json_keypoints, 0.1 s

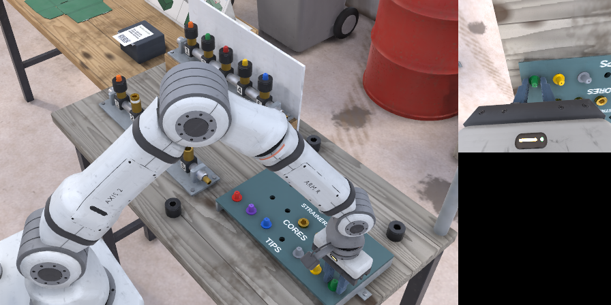R 510 -268 56, -1 1 -100, -7 100 1, 24. Base. Camera -29 -668 1048, 41 59 -70, 82 -58 -1
{"arm": {"points": [510.7, -268.8, 176.4, 511.8, -290.2, 56.2, 508.5, -246.0, 56.5]}, "base": [0.0, 0.0, 0.000]}

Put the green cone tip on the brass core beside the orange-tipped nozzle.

{"arm": {"points": [510.7, -268.8, 176.5, 510.9, -278.2, 56.5, 509.4, -257.9, 56.6]}, "base": [0.2, 0.0, 0.000]}
